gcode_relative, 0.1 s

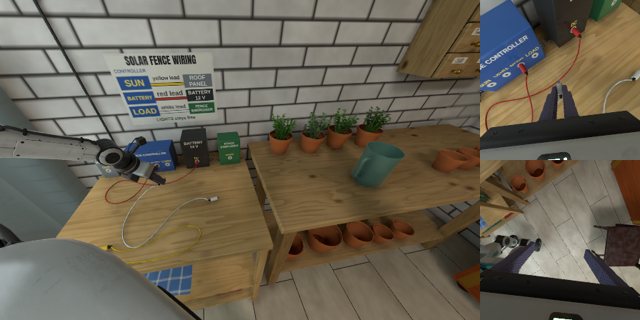R 339 -489 1122, 0 0 -100, 0 -100 0, 128. L 398 583 862, 45 10 -89, 20 -98 0, 13. Base. Head 30 38. Camera 145 43 1353, 69 39 -61, 50 -87 0

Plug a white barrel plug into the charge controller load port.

T2 G91 G1 X4.6 Y4.5 Z0.0 A0.1 B-0.1 C3.5 S0.5
